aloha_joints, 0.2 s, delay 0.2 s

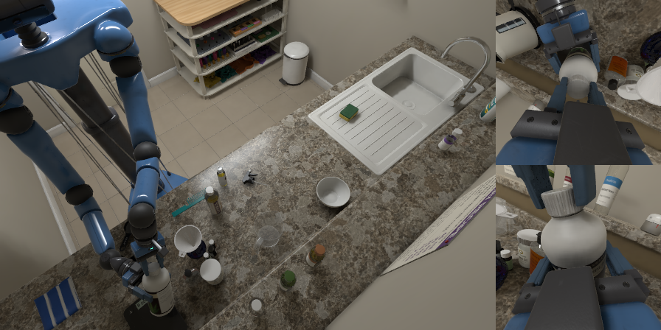R joints 2 24 67 90 -29 -118, 777 -128 167, 89 46 2, 40 -78 47, 89. L joints -22 56 60 10 -88 -153, 737 -98 249, 36 -34 -87, 3 93 -35, 41. Torso joints 761. Base. Camera 1105 78 1215, -43 28 -86, 60 80 -4
[-0.392, 0.974, 1.049, 0.177, -1.530, -2.672, 0.43, 0.031, 0.418, 1.173, 1.572, -0.514, -2.058, 0.94, 0.761, 0.000, 0.000, 0.000]

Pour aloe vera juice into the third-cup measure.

[-0.391, 0.975, 1.047, 0.185, -1.535, -2.674, 0.59, 0.032, 0.416, 1.174, 1.590, -0.517, -2.077, 0.88, 0.761, 0.000, 0.000, 0.000]
